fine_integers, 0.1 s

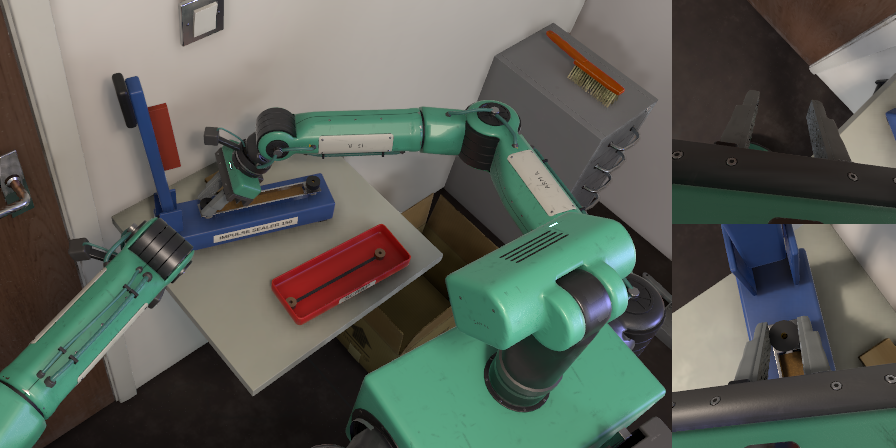R 682 100 93, 17 56 -81, 96 -27 1, 26. L 510 344 178, 30 29 -91, 69 -72 0, 46. Base. Camera -93 466 1216, 45 -40 -80, -53 -84 12
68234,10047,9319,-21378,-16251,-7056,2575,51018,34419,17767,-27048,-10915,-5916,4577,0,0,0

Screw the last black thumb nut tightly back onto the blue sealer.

68248,9954,9207,-24215,-13006,-7932,1596,51053,34450,17746,-27048,-10916,-5911,4577,-3,-13,-4
